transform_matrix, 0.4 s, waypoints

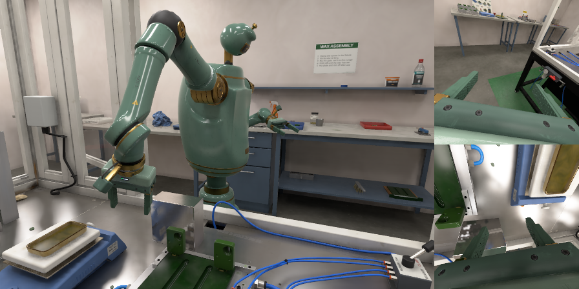R 13 -637 167, -25 25 -93, -94 -29 18, 75. L 307 308 222, 80 -49 -34, -53 -85 -3, 110. Base. Camera 427 -1114 459, -35 91 -22, 93 36 0
right matrix: 0.222 -0.942 -0.253 0.013 -0.925 -0.286 0.250 -0.637 -0.308 0.178 -0.935 0.167; gripper: 0.075
left matrix: 0.274 -0.533 0.801 0.307 -0.209 -0.846 -0.491 0.308 0.939 -0.033 -0.342 0.222; gripper: 0.110
base: 0.000 0.000 0.000

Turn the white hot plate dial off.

right matrix: 0.425 -0.868 -0.259 -0.043 -0.904 -0.393 -0.168 -0.623 0.045 0.305 -0.951 0.147
left matrix: 0.273 -0.533 0.801 0.307 -0.209 -0.845 -0.492 0.308 0.939 -0.033 -0.342 0.222
